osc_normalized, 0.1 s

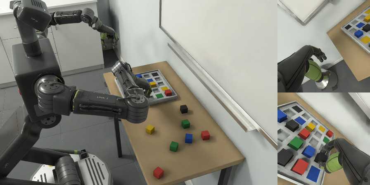R 466 -66 803, 0 -1 -100, 100 -9 0, 25, tips 15 28 124, 24 68 125, 7 68 125, -10 42 56, -22 42 51. L 442 339 912, 0 0 -100, -100 9 0, 37, tips 15 -21 124, 23 -73 125, 6 -73 125, -10 -41 66, -21 -39 59. Base. Camera 45 -1077 1669, 30 74 -61, 92 -40 -3

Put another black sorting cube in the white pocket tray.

[0.000, 0.000, 0.000, 0.000, 0.000, 0.000, 0.79, 0.000, 0.000, 0.000, 0.000, 0.000, 0.000, 0.000, 0.000, 0.000, 0.000, 0.000, 0.000, 0.000, 0.000, 0.000, 0.000, 0.000, 0.000, 0.000, 0.000, 0.000, 0.23, 0.000, 0.000, 0.000, 0.000, 0.000, 0.000, 0.000, 0.000, 0.000, 0.000, 0.000, 0.000, 0.000, 0.000, 0.000, 0.000, 0.000, 0.000]
